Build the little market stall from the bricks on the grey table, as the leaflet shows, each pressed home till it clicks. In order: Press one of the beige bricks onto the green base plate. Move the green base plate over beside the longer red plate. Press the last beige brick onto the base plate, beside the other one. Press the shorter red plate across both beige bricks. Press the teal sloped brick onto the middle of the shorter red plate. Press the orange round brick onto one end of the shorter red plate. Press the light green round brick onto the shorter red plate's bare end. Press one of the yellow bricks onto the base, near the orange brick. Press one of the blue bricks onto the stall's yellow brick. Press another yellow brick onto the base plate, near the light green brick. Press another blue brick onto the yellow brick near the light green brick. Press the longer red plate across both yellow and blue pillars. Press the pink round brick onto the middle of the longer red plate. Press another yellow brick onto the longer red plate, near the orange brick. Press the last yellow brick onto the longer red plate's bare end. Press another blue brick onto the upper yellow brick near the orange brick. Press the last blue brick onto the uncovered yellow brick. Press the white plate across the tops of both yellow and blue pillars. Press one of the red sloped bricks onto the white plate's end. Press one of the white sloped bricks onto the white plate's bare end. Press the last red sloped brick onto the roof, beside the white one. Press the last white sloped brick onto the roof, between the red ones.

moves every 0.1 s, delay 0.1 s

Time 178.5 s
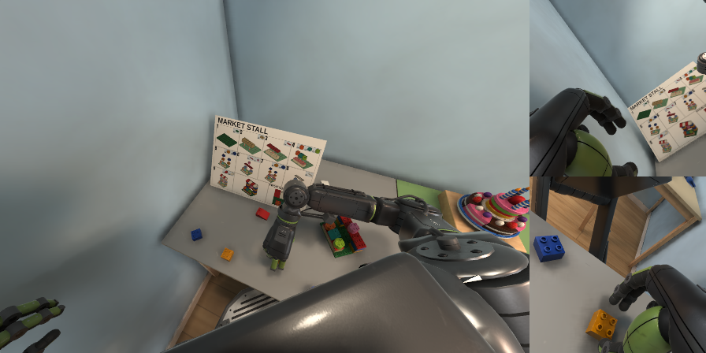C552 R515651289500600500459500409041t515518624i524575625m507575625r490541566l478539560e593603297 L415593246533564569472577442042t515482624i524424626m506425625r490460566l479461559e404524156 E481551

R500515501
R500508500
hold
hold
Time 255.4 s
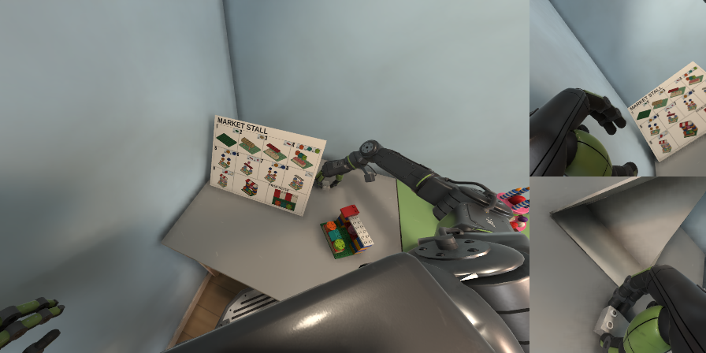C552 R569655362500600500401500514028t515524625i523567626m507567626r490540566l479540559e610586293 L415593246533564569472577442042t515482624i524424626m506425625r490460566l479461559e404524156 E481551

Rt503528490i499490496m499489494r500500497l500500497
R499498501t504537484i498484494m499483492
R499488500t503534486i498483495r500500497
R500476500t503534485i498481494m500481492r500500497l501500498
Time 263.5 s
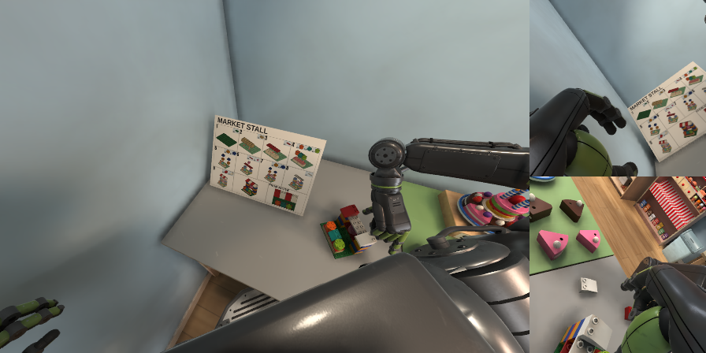C552 R579619295501600499516499401066t515492624i515602625m506544574r490541566l479539560e625546279 L415593246533564569472577442042t515482624i524424626m506425625r490460566l479461559e404524156 E481551

R483514475500525500500i500485496
R480516471500529501500t500508493i500487489
R478519469500531501500t501510487i501487484
R477521469500532501500t501511493i500495498
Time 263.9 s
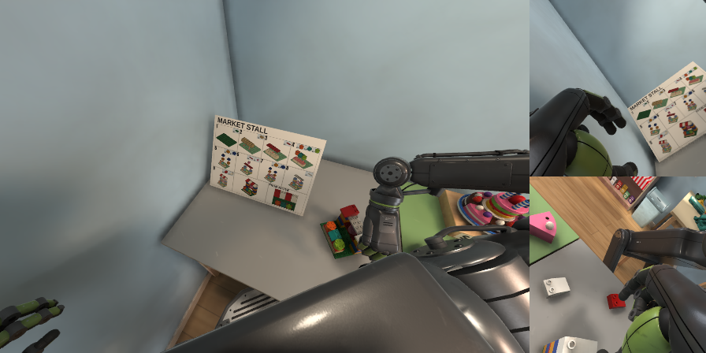C552 R571627283500600499475500403038t515510617i515581615m506544574r490541566l479539560e625538277 L415593246533564569472577442042t515482624i524424626m506425625r490460566l479461559e404524156 E481551

R477524470500532501500t500513496i501489498m500500498r500500498l500501498
R478527471500532500500t500501494i500499496m500499500r500499500l500501500
R479529471500532500500t500506496i501493495m500499499r500500499l500500499
R481529474500531501500t501513495i502488495m500500497r500500497l500500498
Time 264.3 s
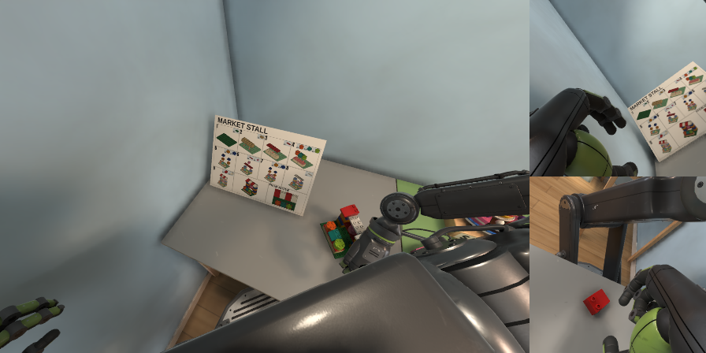C552 R562639270501600500433501426026t515518610i516576610m506543573r490540565l479540559e625538277 L415593247533564569472577442042t515482624i524424626m506425625r490460566l479461559e404524156 E481551

R483527478500528501500t500498501i500501500m500500501r500500501l500499500
R486523482500524501500t500492498i499508498l500500501
R488519486500514501500r500500502
R491516490
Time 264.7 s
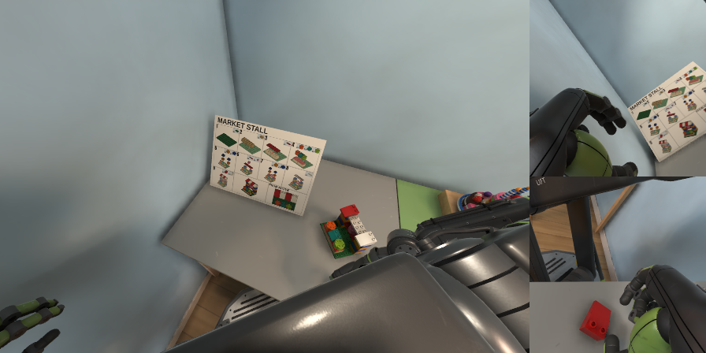C552 R556650261500600500412500452029t516516608i516578609m506543574r490540566l479539559e626547279 L415593247533564569472577442042t515482624i524424626m506425625r490460566l479461559e404524156 E481551

R495510495
hold
hold
hold
hold
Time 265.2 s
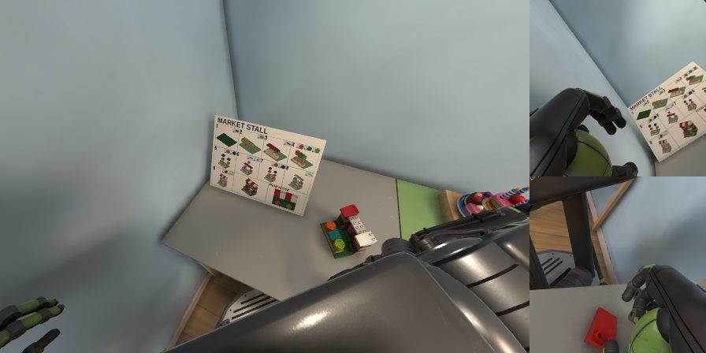C552 R555653259500600500412500452032t516515608i516579608m506543574r490540566l478539559e626551279 L415593247533564569472577442042t515482624i524424626m506425625r490460566l479461559e404524156 E481551

R502509503
R504518504
R503521503
R501518501
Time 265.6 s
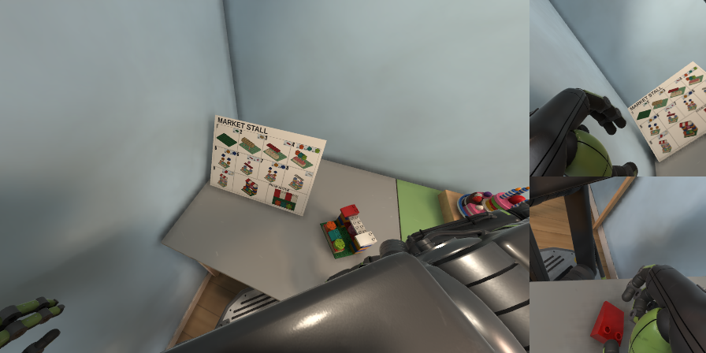C552 R556659260500600500412500452032t516515608i516579608m506543574r490540566l478539559e626556279 L415593247533564569472577442042t515482624i524424626m506425625r490460566l479461559e404524156 E481551

R500511501
R500503501
hold
hold
